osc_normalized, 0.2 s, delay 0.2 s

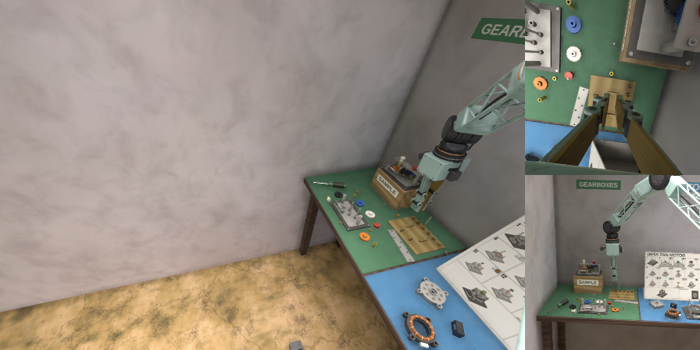R 904 3 950, -5 -6 -100, 71 -70 0, 15. Camera 53 255 1598, 66 41 -63, 53 -85 0

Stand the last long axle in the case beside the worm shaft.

[0.031, -0.114, -0.088, 0.028, -0.017, -0.003, 0.83]
